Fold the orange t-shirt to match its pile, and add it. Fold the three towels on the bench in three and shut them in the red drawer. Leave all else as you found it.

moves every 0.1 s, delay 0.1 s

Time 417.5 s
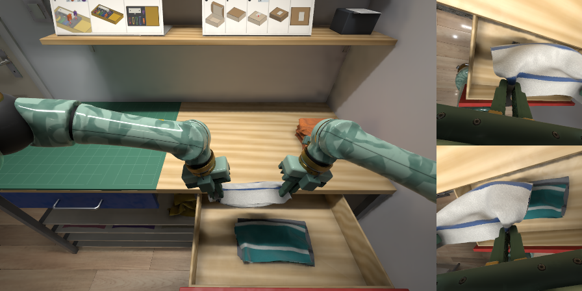C544 R545615322473596500596527499006e614567274 L499615323528596500596472499011e418539304 E500543

R518510496501500502500 L519510496502500498500
R522513496502500503500 L523513496502501497500
R522515496503500504500 L524516496502501497500
R522516495503501504500 L523517496503501497500
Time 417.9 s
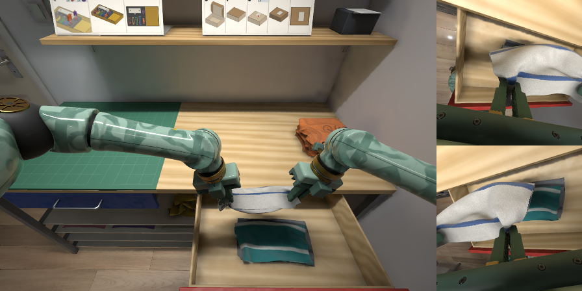C544 R553620320470595502595530499006e619567267 L508620321531595501595469498011e423542306 E500543

R521517496503501503500 L521517496503500496500
R519517496502500503500 L519518496502500496500
R517518496502500503500 L518519496502501496500
R516519496503500504500 L517520497503501496500
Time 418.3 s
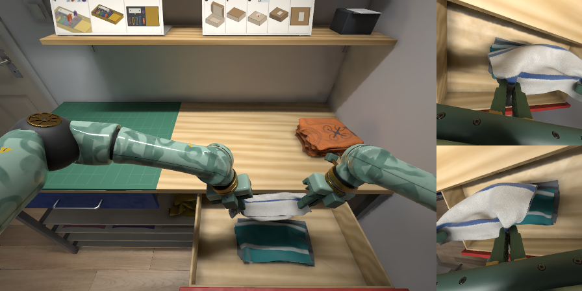C544 R561628319465594506594535500006e624568258 L517628320535593504594465496011e430549306 E500543

R516520497503500504500 L515520497503500496500
R515521497503500504500 L514521497503500496500
R513522497503500504500 L513522497503500495500
R511523497504500504500 L512523497503500495500
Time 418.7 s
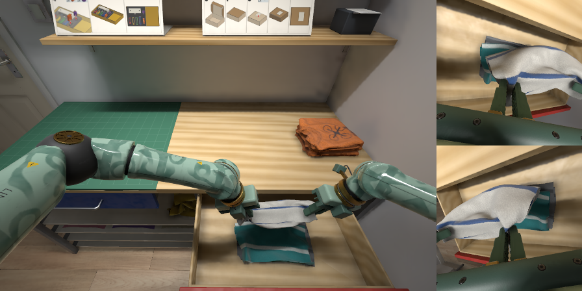C544 R569638317459591510591541502006e626569251 L524638318541591508591459494011e435560304 E500543

R510522498503500504500 L510521497503500496500
R508519498502500504500 L508519497503501496500
R505514499502500503500 L505515499
R503510499 L503510499502500498500
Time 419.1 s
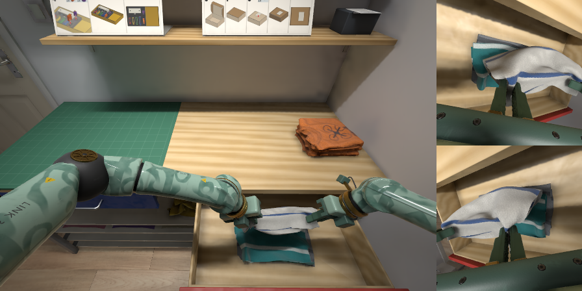C544 R572646316454588512589546504006e626571248 L527646317546588510589455492011e437566302 E500543

R502505499501500501500 L501505499
L500501499500500499500
hold
hold
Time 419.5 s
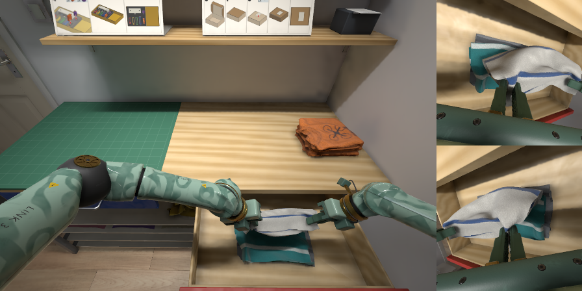C544 R573648316453587514588547504006e626572247 L528648317547587511588453491011e437569301 E500543

hold
hold
hold
hold
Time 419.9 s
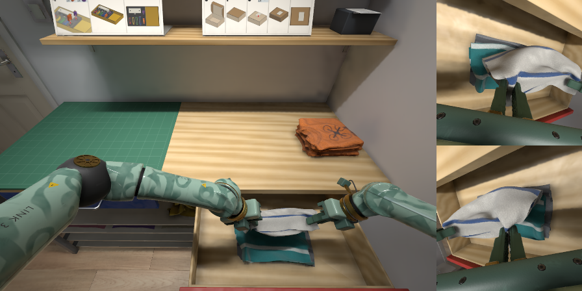C544 R573648316453587514588547504006e626572247 L528648317547587511588453491011e437569301 E500543

hold
hold
R500504500 L500504500501500499500
R500509500501500501500 L500509501
R501514500501501503500 L499514502501501498500
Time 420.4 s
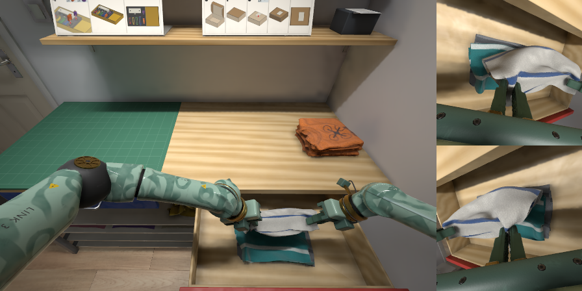C544 R573649316453587514588547504006e626573247 L528649317548587512588453491011e437569301 E500543

R502517500501501503500 L500517502501502497500e501510496
R501518499501501503500 L500518501501502496500e501510495
R501519499501501503500 L500519499500501496500
R501519497500500503500 L499519497499501497500
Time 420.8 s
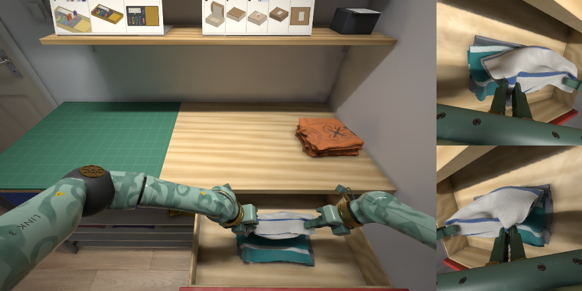C544 R573657316449585515586551504006e624577247 L528657318552585511585449488011e437574299 E500543

R500519495499500503500 L499519495499500497500
R500517494498500503500 L499518494498500497500
R500517492497499503500 L499517492497500497500
R501516490497499504500 L500516489496500496500
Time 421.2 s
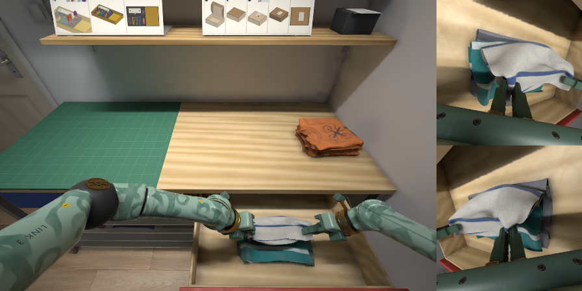C544 R573665314445583513584555503006e621582247 L528665316556583508583445489011e438580296 E500543

R501516489496499504500 L499516488496499495500
R500516488495499504500 L499515487495499496500
R500514488495499504500 L499513486495500496500
R500512488496499504500 L499511487496500496500
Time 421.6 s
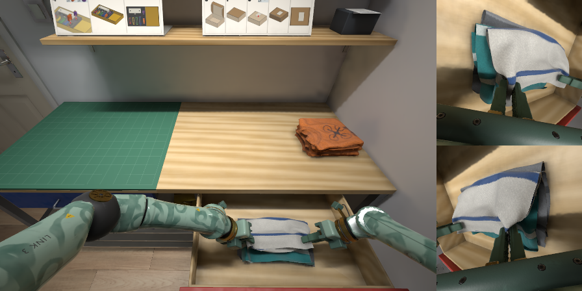C544 R573672309440580507580560501006e618586247 L527672311561580503580440494011e438585293 E500543

R501510489496499503500 L499510488496499497500
R500508491497500502500 L500507490497499498500e500506496
R500506493498500502500 L500505492498500498500e500504497
L500501496499500499500
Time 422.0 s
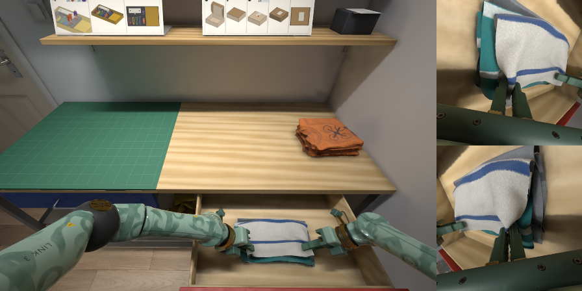C544 R573676305436577502577564499006e616589247 L527676306564577500577436497011e437589290 E500543

hold
hold
hold
hold
R501499498499500501500 L499500498499500499500
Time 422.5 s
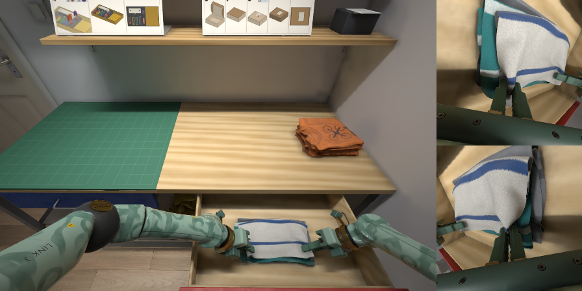C544 R573677305436577502577564498006e615589246 L527676306564577499577436498011e437589289 E500543

R501499497 L499499497
R500499497500500501500 L499499497500500499500
R501499497500500502500 L499499497500500498500
R501499496 L499499496
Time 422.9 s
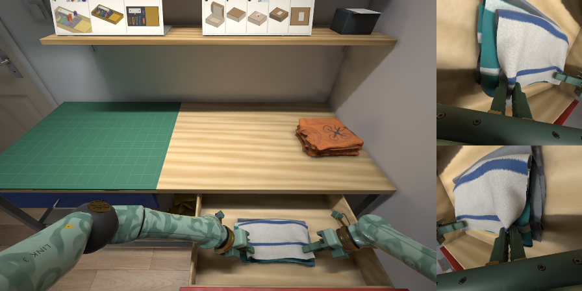C544 R573676304435576501576565498006e615589246 L527676305566576499576434498011e437589289 E500543

R501499496500500501500 L498499497500500499500
L498499499500500499500
L499500499
hold
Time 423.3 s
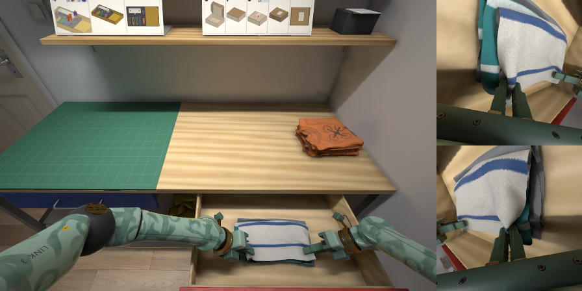C544 R573676303433575501575567498006e615590245 L527676304567574498574433499011e435590288 E500543

R501499500500500500500
R501499500500500500526 L499499500500500500521
R501498500 L499498500
R500496500 L500497500
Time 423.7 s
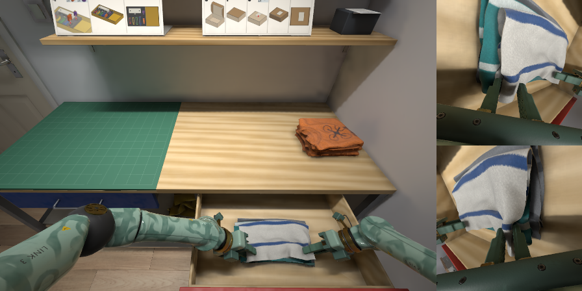C544 R574676303433575501575567498029e615589245 L526676304567574498574433499032e435590288 E500543

R499496499 L501496500
R500497499 L500496500
R504496499 L496497500500500501500
R509493500 L490496499
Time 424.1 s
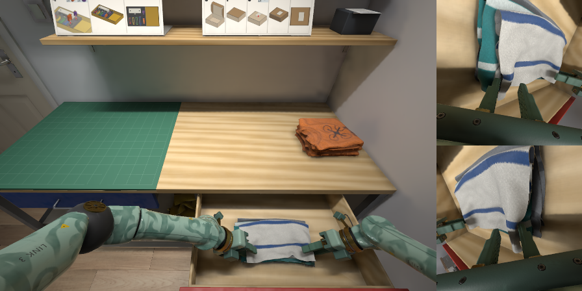C544 R574674302433575501575567498032e617588245 L526674304567574498574433499032e434589289 E500543

R519491500500500498500 L481493500500500503500
R526488500500500496500 L474489501500501505500
R520481502500500492500 L479482502500501509500
R510474504500500488500 L489474504500500512500
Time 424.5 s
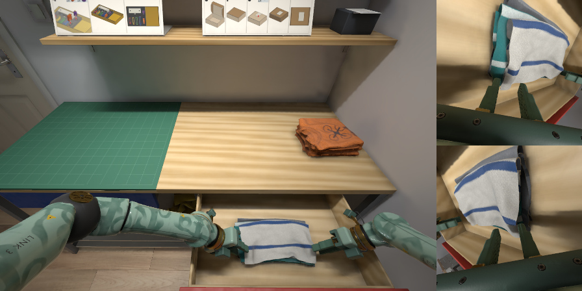C544 R582670302437577501577563498032e620585244 L518671304562578498578438498032e428585292 E500543

R505470506500500486500 L495469506500500514500
R504468507500500487500 L495467507500500514500
R502470506500500491500 L494469506500500511500
R501472505500500494500 L493471505500501507500
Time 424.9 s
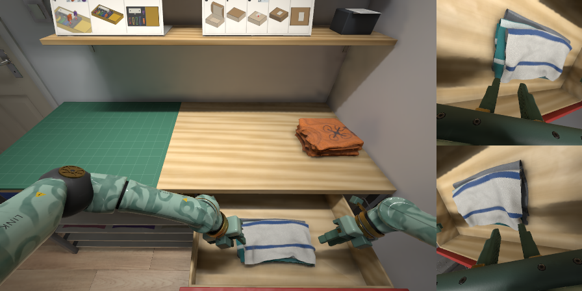C544 R585658305453588502588547498032e626574243 L515658307547588499588453498032e428573299 E500543

R500474504499500496500 L490473505500501505500
R500475505499499496500 L487474505500500505500
R500476504500499497500 L483475504500500506500
R501476504500500497500 L479475504499500506500
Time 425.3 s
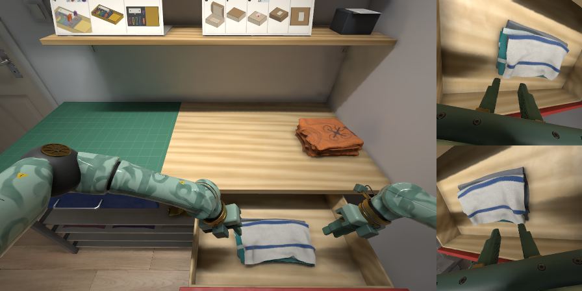C544 R585647307459591501591541498032e629567244 L510646309539592500592461498032e426563302 E500543

R500477504500500496500 L476476504499500505500
R500478503500500496500 L473477504500500505500
R500479503500500496500 L470478503500501506500
R500480503500500497500 L468479503499501506500
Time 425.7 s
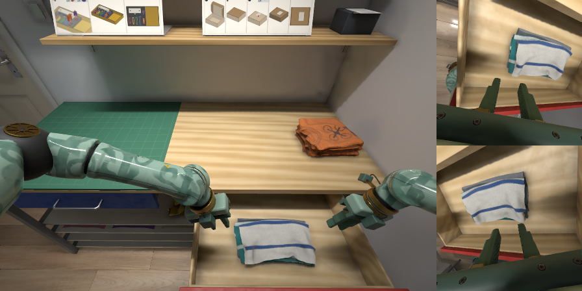C544 R585637309464593501593536498032e631563244 L500636311532595500595468498032e419553304 E500543

R499482502499500497500 L465480503499500505500e478475495
R499484502499500496500 L463481502500500505500e476476493
R499486501500500496500 L464484501500500505500
R499489500500500497500 L468487501499500505500
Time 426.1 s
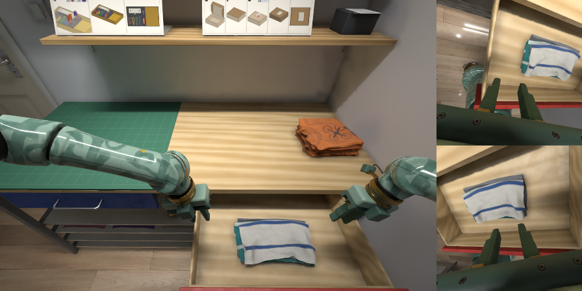C544 R585630310470595501595530497032e631560245 L485628313525597500597475498032e409542302 E500543

R499492501500500498500 L475491501499500504500
R499495500 L482494500
L490497499500500501500
hold
